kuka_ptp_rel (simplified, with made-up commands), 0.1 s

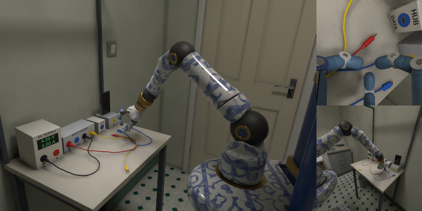R joints 34 49 -17 91 -105 -30 146, 560 -397 55, 56 -11 -82, 22 -94 28, 21, tips 0 -19 133, 16 9 133, -16 9 132. Torso joints 542. Base. Camera 288 668 564, 8 -94 -33, -99 -11 5

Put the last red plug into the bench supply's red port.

PTP_REL {A1 -0.54, A2 1.25, A3 0.16, A4 -1.21, A5 0.28, A6 0.46, A7 0.53}
